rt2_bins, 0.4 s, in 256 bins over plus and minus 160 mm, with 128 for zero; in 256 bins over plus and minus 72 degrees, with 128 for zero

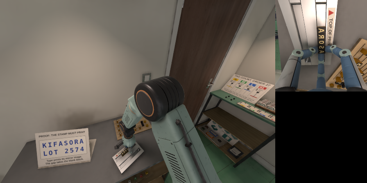R 403 105 38, 0 0 -100, 98 -18 0, 13, tips 0 -16 146, 17 10 146, -7 4 146. Base. Camera 54 178 726, 80 -31 -52, -36 -93 0

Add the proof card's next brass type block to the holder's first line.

0 124 137 128 128 128 128 255 129 129 127 128 128 128 128 128 128 128 128 128
